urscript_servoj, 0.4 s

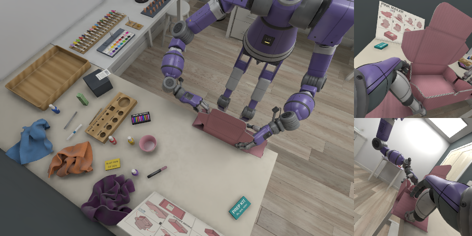R joints 55 46 -51 74 132 -65 -100, 451 -138 828, 2 55 -84, 3 84 55, 46, tips 15 17 124, 24 74 124, 6 81 125, -10 40 66. L joints 20 19 -7 101 59 -47 14, 465 92 809, 3 -76 -64, -100 -2 -2, 96, tips 16 12 123, 21 -116 118, 4 -112 123, -12 -108 122. Torso joints 455. Base. Camera 958 24 1700, -41 -26 -88, -51 86 -2
servoj([0.9660, 0.8029, -0.8876, 1.2946, 2.3086, -1.1266, -1.7433]) # right
rq_move(134) # right
set_thumb([0.015, 0.017, 0.124]) # right
set_index([0.024, 0.074, 0.124]) # right
set_middle([0.006, 0.081, 0.125]) # right
set_ring([-0.010, 0.040, 0.066]) # right
servoj([0.3462, 0.3331, -0.1255, 1.7691, 1.0242, -0.8258, 0.2458]) # left
rq_move(0) # left
set_thumb([0.016, 0.012, 0.123]) # left
set_index([0.021, -0.116, 0.118]) # left
set_middle([0.004, -0.112, 0.123]) # left
set_ring([-0.012, -0.108, 0.122]) # left
set_torso([0.455])
set_base([0.000, 0.000, 0.0000])

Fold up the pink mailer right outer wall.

servoj([0.9586, 0.8053, -0.8357, 1.3056, 2.3727, -1.1826, -1.7479]) # right
rq_move(132) # right
set_thumb([0.015, 0.016, 0.124]) # right
set_index([0.024, 0.078, 0.126]) # right
set_middle([0.006, 0.078, 0.125]) # right
set_ring([-0.010, 0.040, 0.065]) # right
servoj([0.3465, 0.3299, -0.1296, 1.7615, 1.0302, -0.8219, 0.2367]) # left
set_thumb([0.013, -0.024, 0.123]) # left
set_index([0.019, -0.092, 0.125]) # left
set_middle([0.006, -0.092, 0.125]) # left
set_ring([-0.013, -0.099, 0.124]) # left
